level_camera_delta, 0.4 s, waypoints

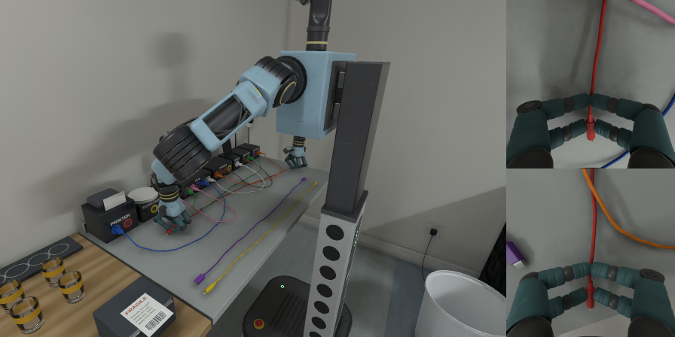R 235 557 1280, -5 100 -4, -53 1 85, 0, tips 19 -6 109, 19 7 109, -19 11 107, -19 -11 107. L -259 565 750, 2 100 6, 92 0 -39, 0, tips 19 6 109, 19 -7 109, -19 -11 107, -19 11 107. Base. Camera 566, 1 40 92, 100 -2 0

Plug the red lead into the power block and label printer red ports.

R551456417500473500501t500506496i500490493m500493495r500507495 L512461485500521500500t500494495i500509493m500507495r500493496 B500500500
